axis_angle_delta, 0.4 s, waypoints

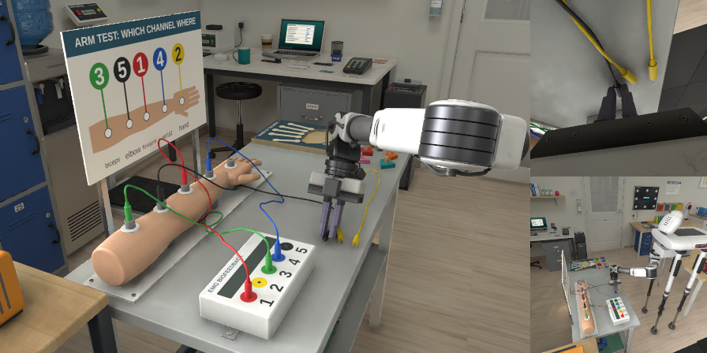R 673 139 21, -3 41 -91, -100 -6 1, 11. Base. Camera 349 920 540, 48 -77 -42, -85 -53 0

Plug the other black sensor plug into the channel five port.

position: 0.2 1.4 6.9; gripper: 0.0
base: 0.0 0.0 0.0
